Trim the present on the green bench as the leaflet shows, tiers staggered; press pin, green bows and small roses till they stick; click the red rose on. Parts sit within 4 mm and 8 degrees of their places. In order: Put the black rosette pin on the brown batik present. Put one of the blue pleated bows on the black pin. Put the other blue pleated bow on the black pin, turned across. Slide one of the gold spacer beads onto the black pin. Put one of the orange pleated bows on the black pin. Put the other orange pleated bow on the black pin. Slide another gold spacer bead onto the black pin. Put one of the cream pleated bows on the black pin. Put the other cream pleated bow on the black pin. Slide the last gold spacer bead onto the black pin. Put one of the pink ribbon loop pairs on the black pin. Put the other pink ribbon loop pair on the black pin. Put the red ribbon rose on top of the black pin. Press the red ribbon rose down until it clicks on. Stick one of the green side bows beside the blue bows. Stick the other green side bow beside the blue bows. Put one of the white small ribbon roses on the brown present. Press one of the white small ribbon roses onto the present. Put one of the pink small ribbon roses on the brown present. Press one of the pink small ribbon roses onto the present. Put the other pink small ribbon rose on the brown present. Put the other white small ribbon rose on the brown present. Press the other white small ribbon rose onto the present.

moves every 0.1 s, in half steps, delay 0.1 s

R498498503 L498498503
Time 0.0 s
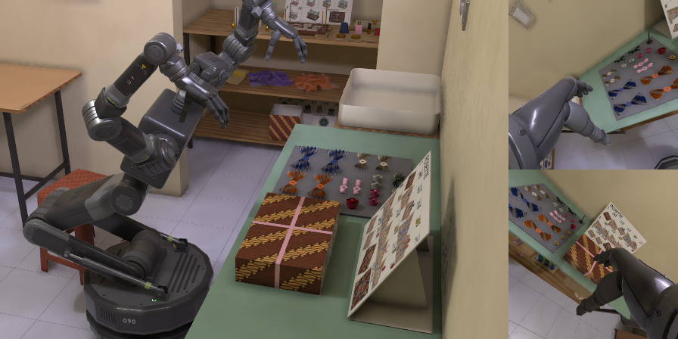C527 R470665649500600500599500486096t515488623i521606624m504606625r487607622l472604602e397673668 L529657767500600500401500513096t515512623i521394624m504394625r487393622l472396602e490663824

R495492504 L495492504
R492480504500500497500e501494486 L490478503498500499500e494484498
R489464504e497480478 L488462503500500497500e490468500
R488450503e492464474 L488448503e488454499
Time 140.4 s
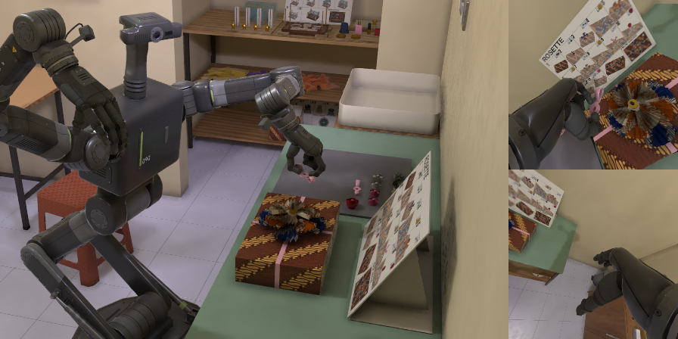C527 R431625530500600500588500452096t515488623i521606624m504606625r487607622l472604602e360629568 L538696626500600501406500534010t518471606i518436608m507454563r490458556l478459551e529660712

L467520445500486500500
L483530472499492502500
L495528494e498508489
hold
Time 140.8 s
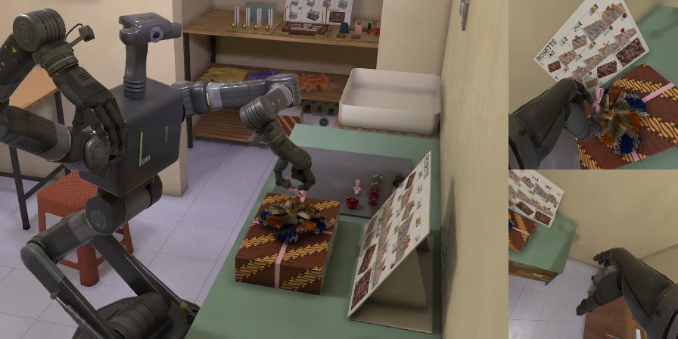C527 R431625530500600500588500452096t515488623i521606624m504606625r487607622l472604602e360629568 L531700614500600501403500525010t518471606i518436608m507454563r490458556l478459551e526661697

hold
L498498503
hold
L499500502t499498499
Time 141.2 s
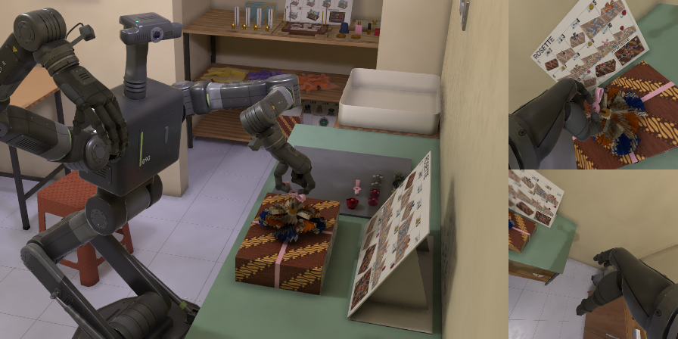C527 R431625530500600500588500452096t515488623i521606624m504606625r487607622l472604602e360629568 L531702614500600500403500525010t518471606i518436608m507454563r490458556l478459551e526661697

L500508503500494500500t499499499m500501501
L499518502500490500500i501504498r500500501l500500501
L499526502t500500499m500501502
L499530502m500501503r500500502l501501502
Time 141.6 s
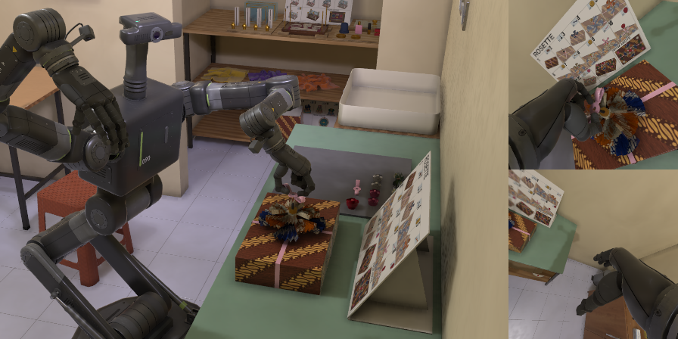C527 R431625530500600500588500452096t515488623i521606624m504606625r487607622l472604602e360629568 L531704614500600500402500521010t517471607i518437608m507455563r490458557l478459551e526662697

L499532504r500501502
L499532504i500503499m500500502r500501502l501501502
L499526504m500500502
L499518502r500500501
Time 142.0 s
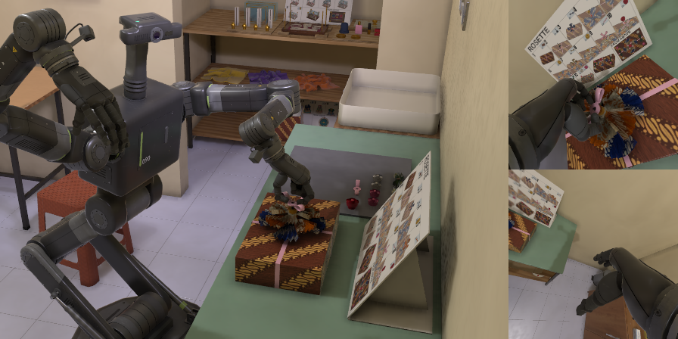C527 R431625530500600500588500452096t515488623i521606624m504606625r487607622l472604602e360629568 L531710614500600500402500520010t517472606i518437608m507456566r490459559l479460554e527666696

L499508502r500500501l500500501
hold
Lm500500501
hold
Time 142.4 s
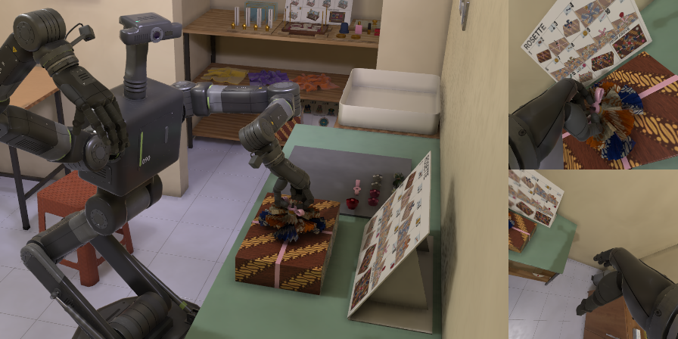C527 R431625530500600500588500452096t515488623i521606624m504606625r487607622l472604602e360629568 L531713614500600500402500520010t517472606i518437608m507456568r490459560l479460555e527667696

hold
Li500501500
Lt500499500i500501500m500500499
Lt500501500i500499500
Lt500502500i500498500
Lt500503500i500497500
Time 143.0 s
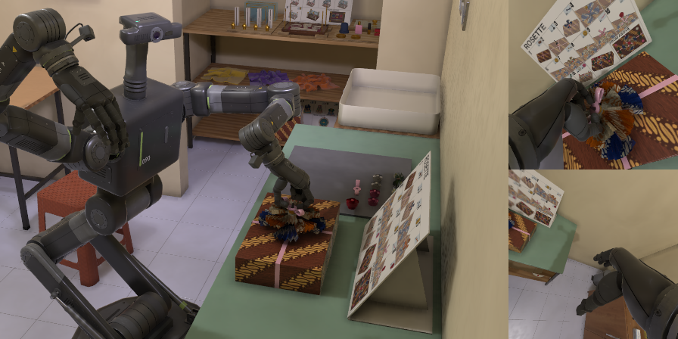C527 R431625530500600500588500452096t515488623i521606624m504606625r487607622l472604602e360629568 L531713614500600500402500520011t517472606i518436608m507456568r490459561l479460555e527667696

Lt499504500i499497500
Li499496500m500500502r500500502l500500501
Lt500501500m500500504r500501503l500501502
Lm500500505l501501503
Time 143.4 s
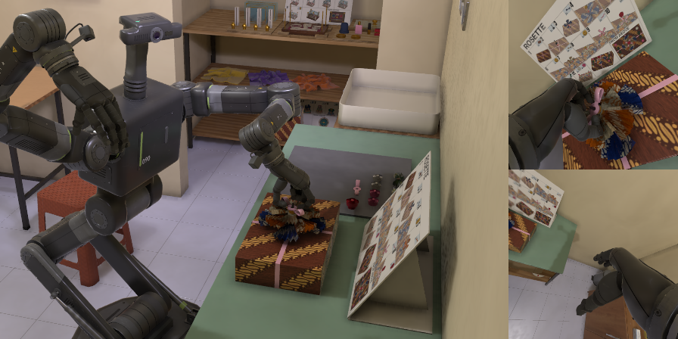C527 R431625530500600500588500452096t515488623i521606624m504606625r487607622l472604602e360629568 L531713614499600500402499520017t516476606i517432608m507456569r490459562l478460556e527667696

Li500499500r500501503
L500486503m500500502l500500502
L500466503r500500502
L508450516500504500500l500500501
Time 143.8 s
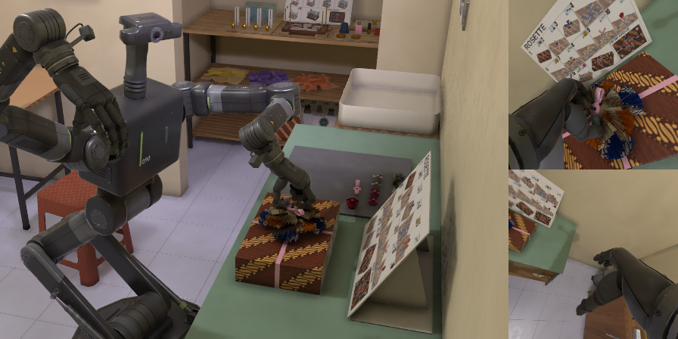C527 R431625530500600500588500452096t515488623i521606624m504606625r487607622l472604602e360629568 L531711614499600500402499520017t517476606i517431608m507456573r490460565l479461559e527667696

L524444541500512500500m500500501e508468549
L546454572500520500500
L564468598500524500500
L573486613500526500500
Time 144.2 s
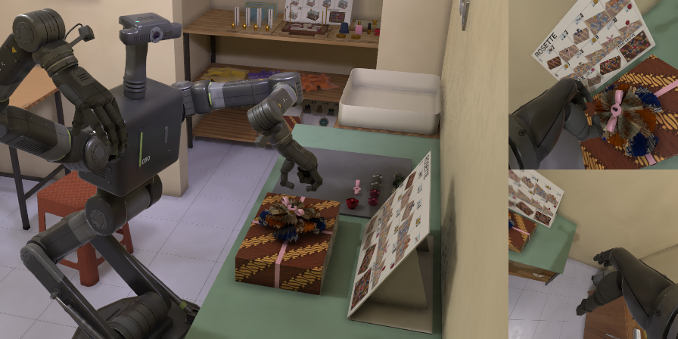C527 R431625530500600500588500452096t515488623i521606624m504606625r487607622l472604602e360629568 L537702623500600500404500529017t517476606i517431608m507456574r490460566l479461559e528662706

L578496616500526500500
L576502615500528500500e493520632
L574504614500528500500e482520630
L573506615500528500500e474522621
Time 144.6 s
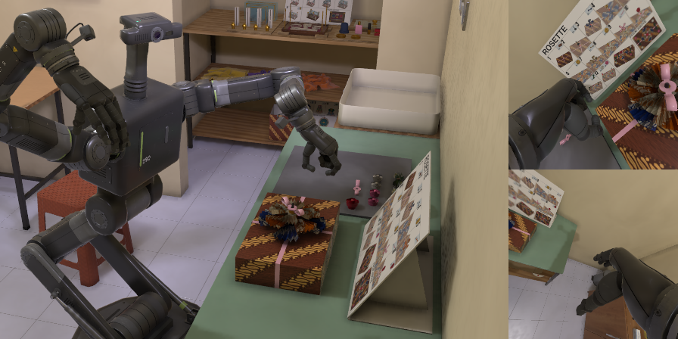C527 R431625530500600500588500452096t515488623i521606624m504606625r487607622l472604602e360629568 L553702645500600500412500547017t517476606i517431608m507456574r490460566l479461559e530666732

L576512618500528500500e467526613
L578516616500528500500
L576522615500526500500
L574532614500526500500
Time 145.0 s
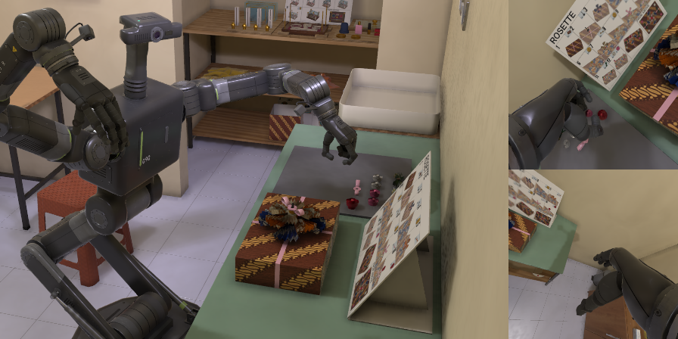C527 R431625530500600500588500452096t515488623i521606624m504606625r487607622l472604602e360629568 L568704668500600500422499563017t517476606i517431608m507456574r490460566l479461559e524671754

L572540610498528499500
L569556605498528499500
L563572595500528500500
L549584575500528500500
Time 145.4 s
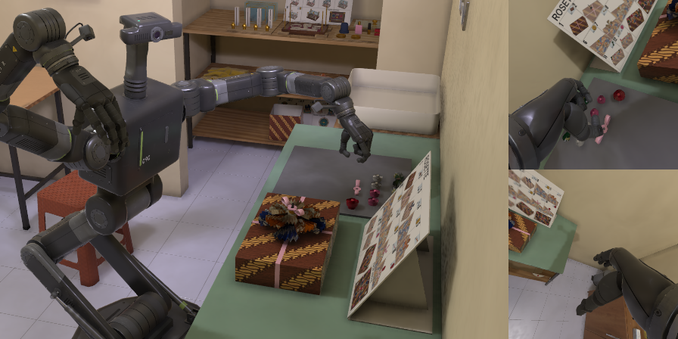C527 R431625530500600500588500452096t515488623i521606624m504606625r487607622l472604602e360629568 L582714689500600500435500576017t517476606i517431608m507456574r490460566l479461559e518676766

L533588550501528498500e498522503
L518582529501522498500
L506560512
L499540504
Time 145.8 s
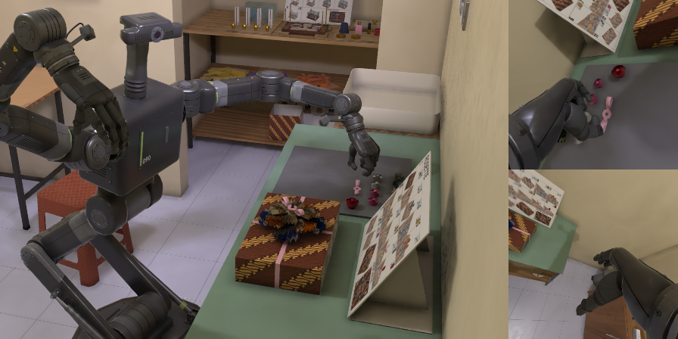C527 R431625530500600500588500452096t515488623i521606624m504606625r487607622l472604602e360629568 L588730698499600500448500586017t517476606i517431608m507456574r490460566l479461559e517681768

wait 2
L500498500
hold
L500500500
L498508499500498500500
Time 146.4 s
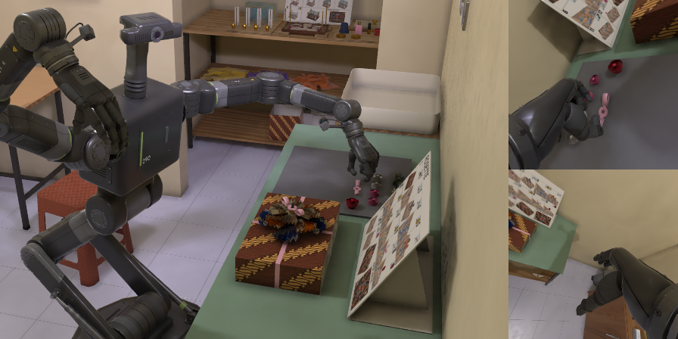C527 R431625530500600500588500452096t515488623i521606624m504606625r487607622l472604602e360629568 L588734699500600500448500586017t517476606i517431608m507456574r490460566l479461559e517683768

L498518499
L498528499500498500500
L500532500
L500534500
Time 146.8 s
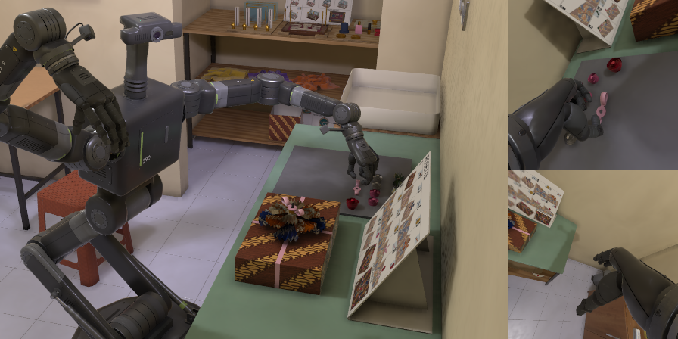C527 R431625530500600500588500452096t515488623i521606624m504606625r487607622l472604602e360629568 L588737698500600500448500585017t517476606i517431608m507456574r490460566l479461559e517684767

L500528500
L499520502
L499512502
hold
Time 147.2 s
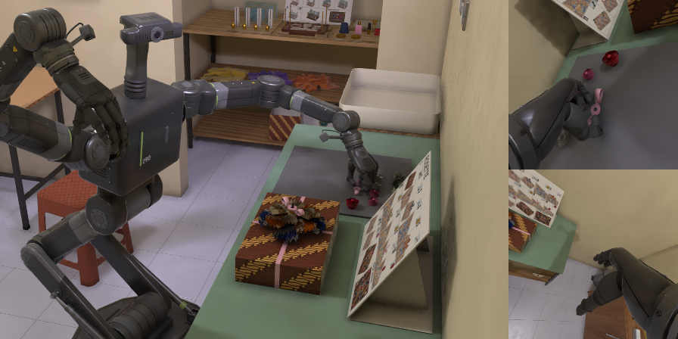C527 R431625530500600500588500452096t515488623i521606624m504606625r487607622l472604602e360629568 L588743698500600500447500585017t517476606i517431608m507456574r490460566l479461559e517686767

hold
L498500499
hold
hold
Lt501495500i501505500
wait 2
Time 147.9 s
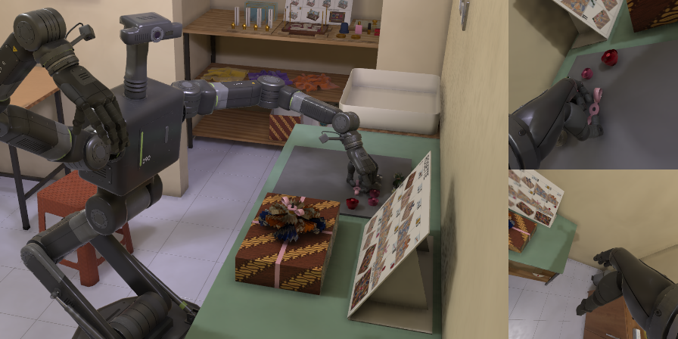C527 R431625530500600500588500452096t515488623i521606624m504606625r487607622l472604602e360629568 L588744698500600500447500585016t517475606i517432607m507456574r490460566l479461559e517686767

Lt500498500i500504501
Lt500503500i499500500
Lt500500499i500502499m500500499r500500499l500500499
Lt500499498i501503498m500500497r500500497l501500497
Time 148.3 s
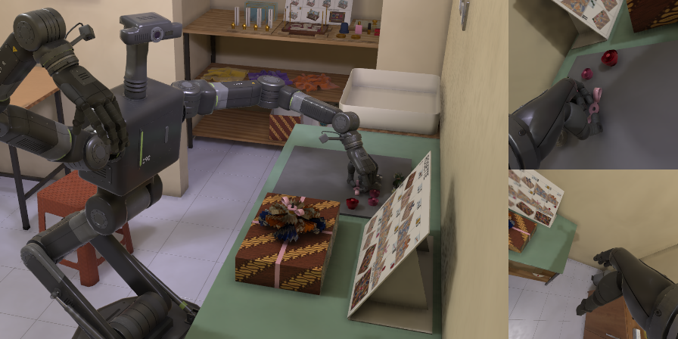C527 R431625530500600500588500452096t515488623i521606624m504606625r487607622l472604602e360629568 L588744698500600500447500585011t517472607i518436608m507456574r490460566l479461559e517686767

Lt500495499i501505499
Lt500497499i500504499m500500497r500500497l501500497
Lt500496499m500500497r500500497l500500498
Lm500500497l500500498
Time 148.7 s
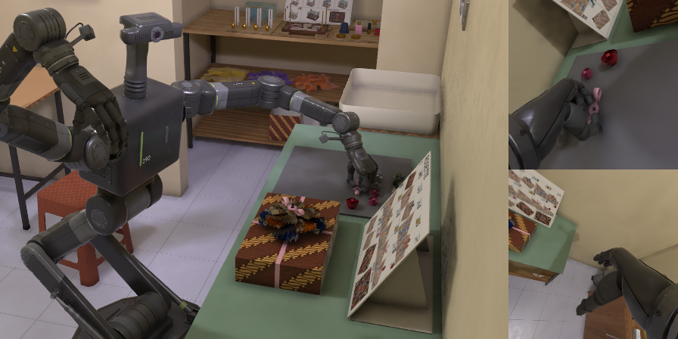C527 R431625530500600500588500452096t515488623i521606624m504606625r487607622l472604602e360629568 L588744698500600500447500585010t518472606i518437607m507456571r490460563l479461556e517686767

Li501505498m500500497r500500497l500499498
L500492500
L500478500m500500497r500499497l500499498
L498454499500502500500
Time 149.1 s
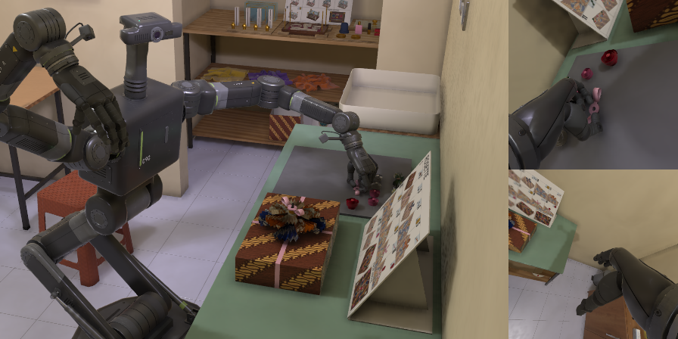C527 R431625530500600500588500452096t515488623i521606624m504606625r487607622l472604602e360629568 L588744698500600500447500585010t518471607i518436608m507456567r491460559l479460554e517686767

L495430496500506500500m500500497l500499498
L490410487500512500500r499499499
L482398474500518500500e510466490
L473396457500522500500m500499499r499499499l500499499
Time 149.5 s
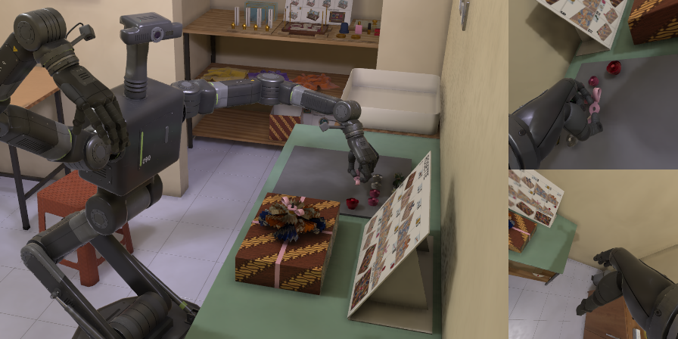C527 R431625530500600500588500452096t515488623i521606624m504606625r487607622l472604602e360629568 L588732697500600500451500587010t518471607i518436608m507456564r490459557l478459552e517683767

L462402444500524500500
L455414431500522500500
L448426423500522500500r500499499
L444436415500522500500
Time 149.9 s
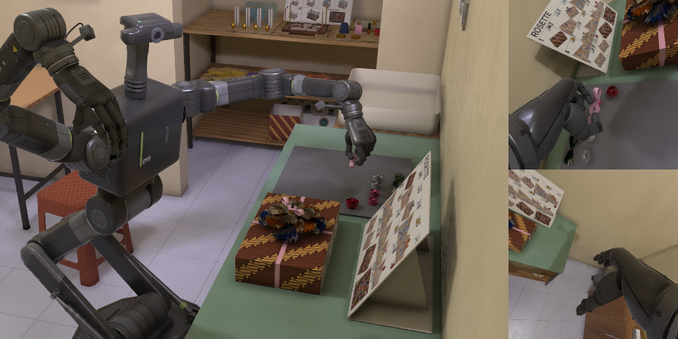C527 R431625530500600500588500452096t515488623i521606624m504606625r487607622l472604602e360629568 L581713687500600500464500593010t518471607i518436608m507455563r490458556l478458551e520677763

L440446410499524502500e521478456
L439456409499522502500e522478451
L437464407500522500500e521480448
L434472405500522500500e523486440
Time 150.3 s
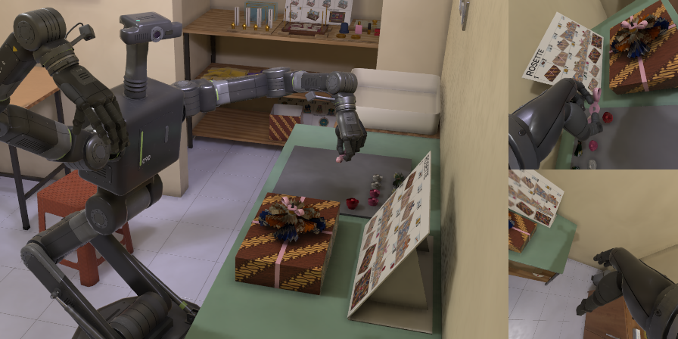C527 R431624530500600500588500452096t515488623i521606624m504606625r487607622l472604602e360629568 L569702669500600500479500598010t518471607i518436608m507455563r490457556l478458551e524673755

L433476402499522502500e522486434
L435480403499522502500e520486430
L433486402500522500500e518490426
L435488403500522500500e514488425
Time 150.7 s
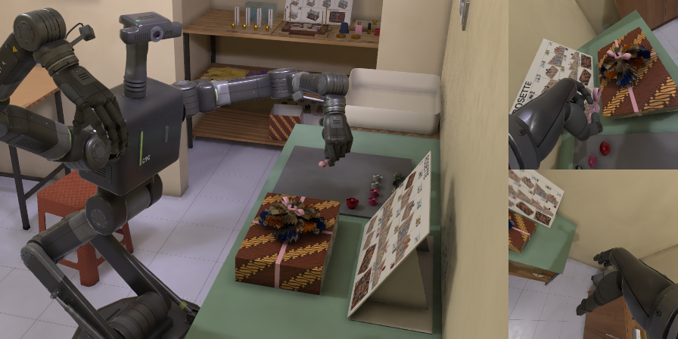C527 R431625530500600500588500452096t515488623i521606624m504606625r487607622l472604602e360629568 L556697650499600500494500600010t518471607i518436608m507455563r490457556l478458551e528670742

L433490402498522499500
L433494402497522500500
L432496404497522500500
L439502411500522500500
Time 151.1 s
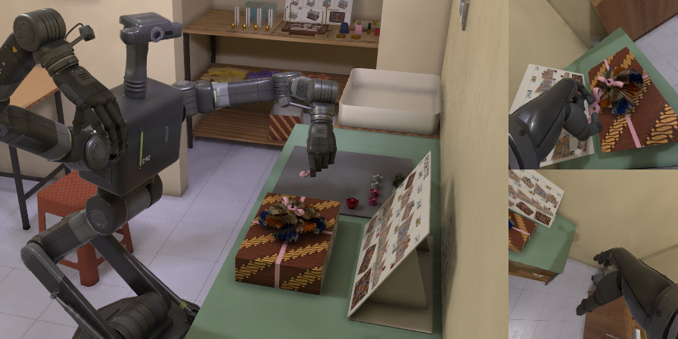C527 R431625530500600500588500452096t515488623i521606624m504606625r487607622l472604602e360629568 L543696630500600500510500600010t518471607i518436608m507455563r490457556l478458551e531668726

L446508422500520500500
L461520445500516500500e495504446
L479528474
L492528494
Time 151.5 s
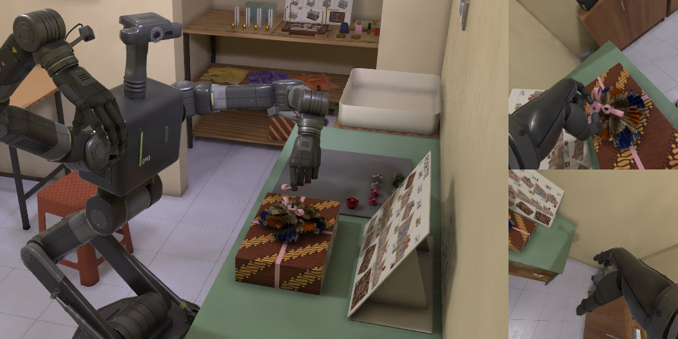C527 R431625530500600500588500452096t515488623i521606624m504606625r487607622l472604602e360629568 L532698614500600501523499597010t518471607i518436608m507455563r490457556l478458551e530669711

L499514502497500500500
hold
hold
L499498502
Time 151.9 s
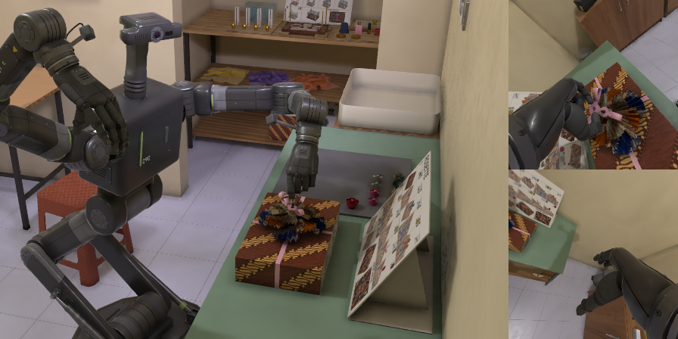C527 R431625530500600500588500452096t515488623i521606624m504606625r487607622l472604602e360629568 L532702613500600500524500597010t518471607i518436608m507455563r490457556l478458551e530671710

L499500502500502500500
L498508503500510500500t499498498i501504498r500500501l500500501
L498518503500518500500t499499499m500500501l501501502
L498526503500516500500i500503499m500500502r500500502
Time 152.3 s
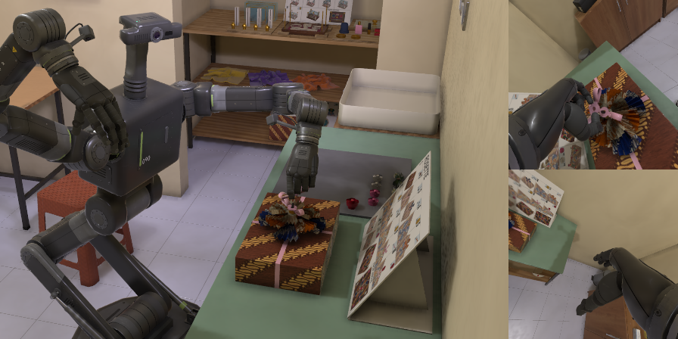C527 R431625530500600500588500452096t515488623i521606624m504606625r487607622l472604602e360629568 L532702613500600500527500596010t518471607i518436608m507455563r490457556l478458551e530671710

L499528502m500501503r500501502l501501502
L499530502t499500499r500501502
L498530503m500500502r500501502l500501502
L498522503m500500502
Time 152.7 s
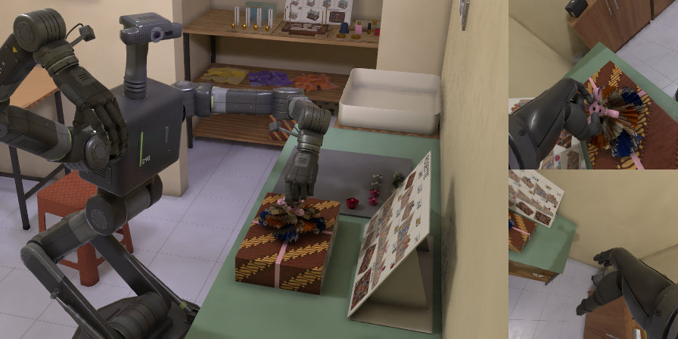C527 R431625530500600500588500452096t515488623i521606624m504606625r487607622l472604602e360629568 L531708612500600500533500594010t517471607i518436608m507456566r490458559l479459553e530675709

L500512503r500500501
L500506503r500500501
Ll501500501
Lm500500501
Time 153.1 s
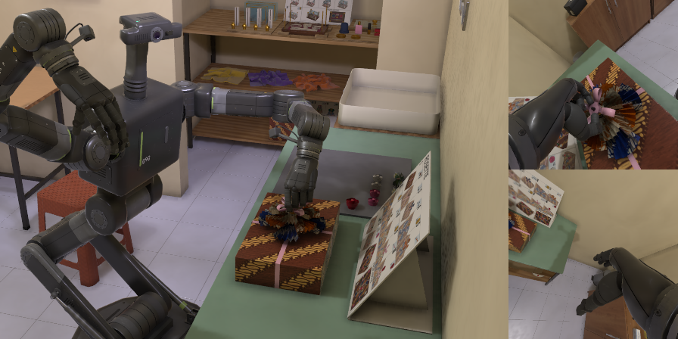C527 R431625530500600500588500452096t515488623i521606624m504606625r487607622l472604602e360629568 L531712613500600500533500594010t517472606i518437608m507456568r490459560l478460554e530677710

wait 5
L499496504
hold
hold
hold
Lt500499500i500501499
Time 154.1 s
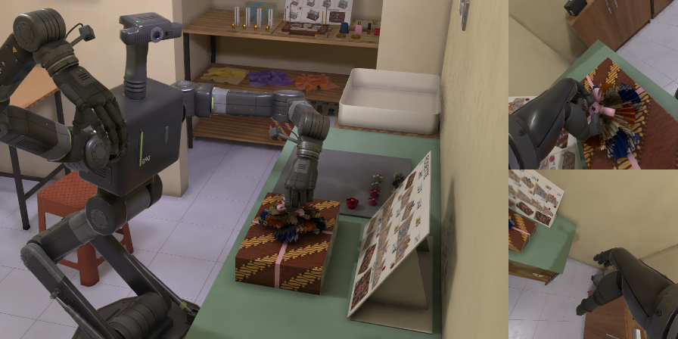C527 R431625530500600500588500452096t515488623i521606624m504606625r487607622l472604602e360629568 L531712613500600500533500594010t517472606i518437608m507456569r490459561l479460555e531677710

Lt500499500
Lt500501500i500499500
Li500499500
Lt500503499i500498500
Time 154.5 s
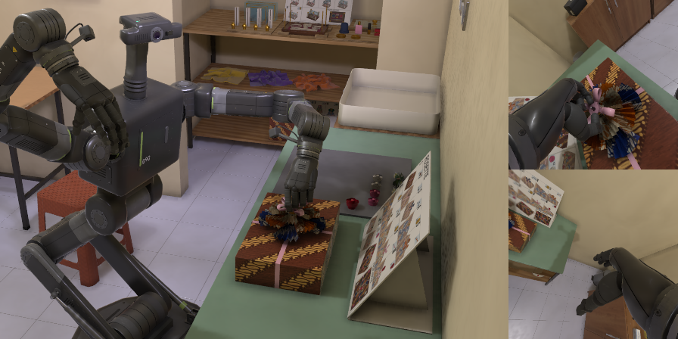C527 R431625530500600500588500452096t515488623i521606624m504606625r487607622l472604602e360629568 L531712613500600500533500594011t517472607i518436607m507456569r490459561l479460555e531677710

Lt500504500i499494500m500500502r500500502l500500502
Lt500503500m500500504l500501502
Lm500500504r500500502l500501502
L499496502r500500502l500500502
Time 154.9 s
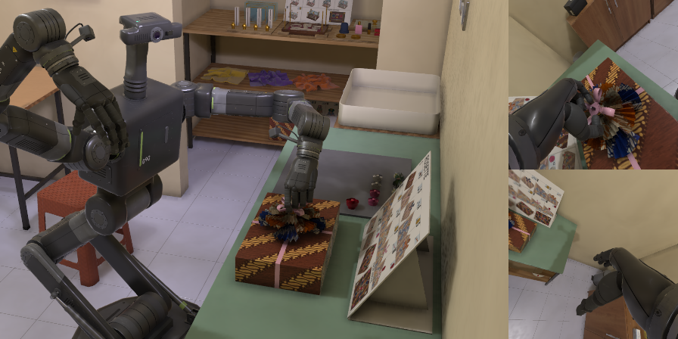C527 R431625530500600500588500452096t515488623i521606624m504606625r487607622l472604602e360629568 L531712613500600500533500594018t517476606i517431608m507456572r490459563l479461557e531677710

L499482502m500500502r500500502
L499466502r500500502l500500502
L500448503e499468492
L500442503r500501501e498464493
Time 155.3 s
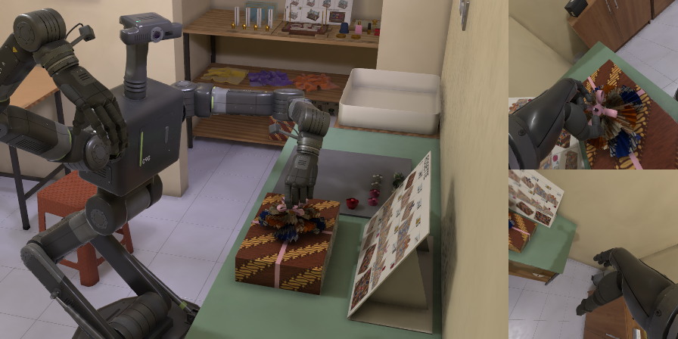C527 R431625530500600500588500452096t515488623i521606624m504606625r487607622l472604602e360629568 L531708613500600500533500594018t517476606i517430608m507456574r490459565l478461559e530676709

L499446504r500501501l501500500
L498460503
L499476502
hold
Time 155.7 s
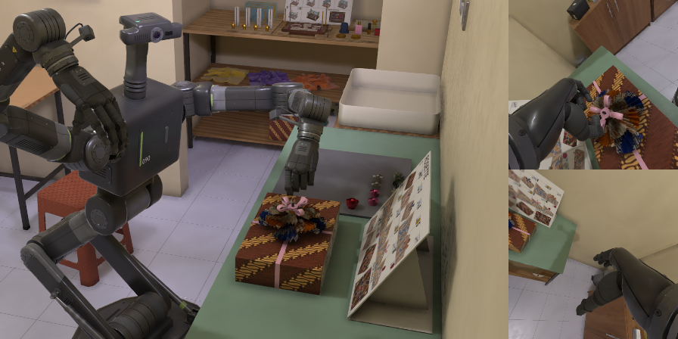C527 R431625530500600500588500452096t515488623i521606624m504606625r487607622l472604602e360629568 L531699613500600500533500594018t517476606i517430608m507456574r490460566l479461560e530670709

L500496503
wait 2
Lt500500501i500499502
Lt501505509i499492511
Lt502518517i498479517
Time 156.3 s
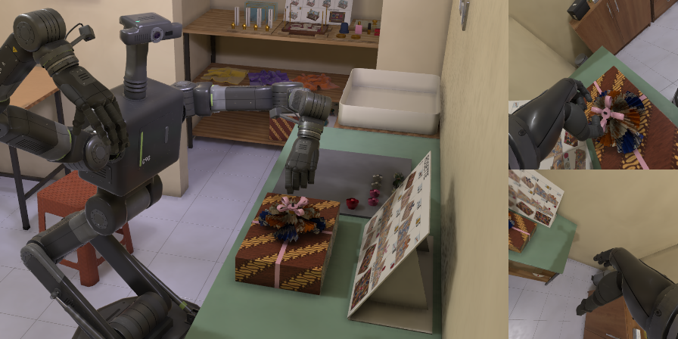C527 R431625530500600500588500452096t515488623i521606624m504606625r487607622l472604602e360629568 L531698613500600500533500594018t517476607i517430608m507456574r490460566l479461560e530670708

Lt499529515i499472513
Lt498529507i500478505
Li500487499
Lt498508499i500494499
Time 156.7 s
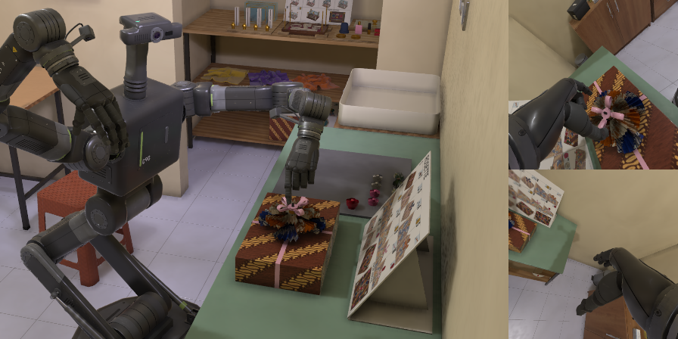C527 R431625530500600500588500452096t515488623i521606624m504606625r487607622l472604602e360629568 L531698613500600500533500594061t517504624i515400625m507456574r490460566l479461560e530670708

hold
hold
L509488514t500495501i500505501
L523480530500498500500t500489501i500512502
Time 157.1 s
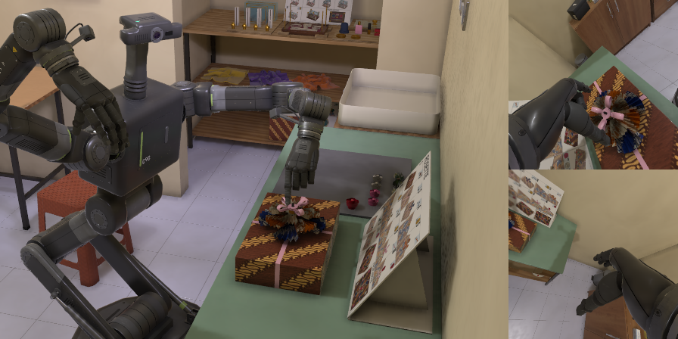C527 R431625530500600500588500452096t515488623i521606624m504606625r487607622l472604602e360629568 L531698613500600500533500594071t515512623i515395624m507456574r490460566l479461560e530670708

L540480550500484500500t500485501i500516501
L549488565500470500500t500487500i500514500
L557494573500456500500t500488500i500512500e503492580
L559498575500448500500t500487500i500507500e499488582
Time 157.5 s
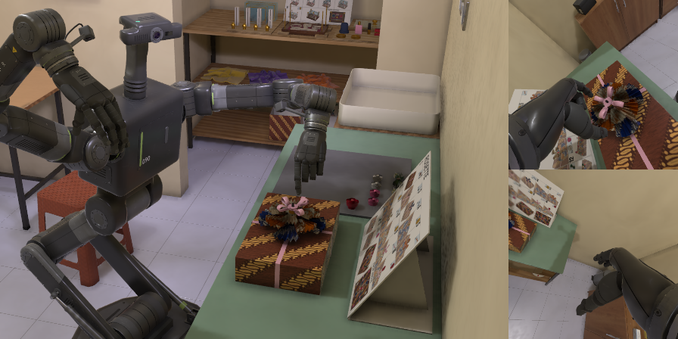C527 R431625530500600500588500452096t515488623i521606624m504606625r487607622l472604602e360629568 L538695621500600500524500597048t515497624i515411625m507456574r490460566l479461560e531669716

L560502573500444500500t500494500i500506500e494488581
L560506573500444500500t500496500i500505500
L562508574500444500500t500502500i500501500
L561508576500444500500t500497500i500504500m500500499r500500499
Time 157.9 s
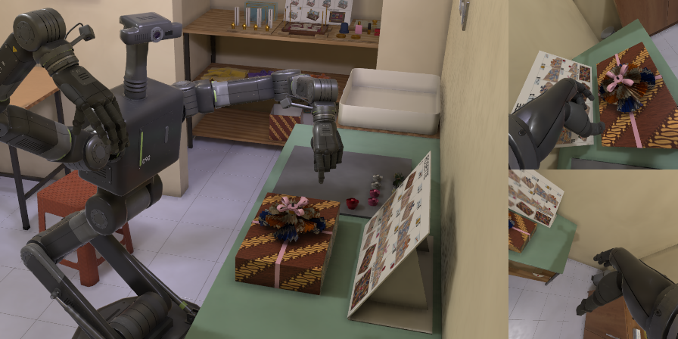C527 R431625530500600500588500452096t515488623i521606624m504606625r487607622l472604602e360629568 L550696635499600500487500599033t515487624i515420625m507456574r490460566l479461560e530667732

L559514575501444498500t500499500i500501500m499500500r499500500
L557520573501444498500t500498500i500503500r499500500
L557526571500444500500t500493499i500507499m500500499r500500499l500500499
L555532569500444500500t500499500i500499500m500500501r501500500l500500501e488502539
